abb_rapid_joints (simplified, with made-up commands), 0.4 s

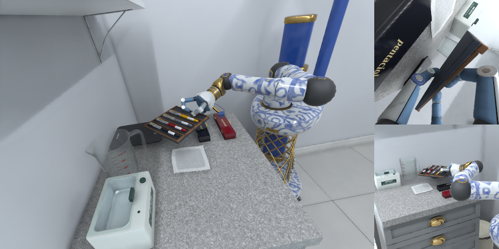R joints -37 83 -94 134 -27 -81 91, 571 -220 83, 91 -26 -33, 32 -9 94, 10, tips 0 0 147, 16 9 108, -17 10 108. Torso joints 439. Camera 1015 184 438, -62 -56 -54, -61 78 -12
MoveAbsJ [-36.9,82.9,-94.1,134.1,-27.3,-81.0,90.8], v10, fine, tool0;
g_MoveTo 9.9;
Set_thumb [0.0,0.2,146.7];
Set_index [16.4,9.5,108.2];
Set_middle [-17.2,9.7,108.5];
Set_torso [438.9];

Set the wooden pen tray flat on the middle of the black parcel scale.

MoveAbsJ [-11.8,81.6,-91.0,119.4,-27.3,-99.9,83.1], v300, fine, tool0;
g_MoveTo 12.7;
Set_thumb [0.0,6.7,143.6];
Set_index [16.1,9.0,108.3];
Set_middle [-16.9,8.3,108.3];
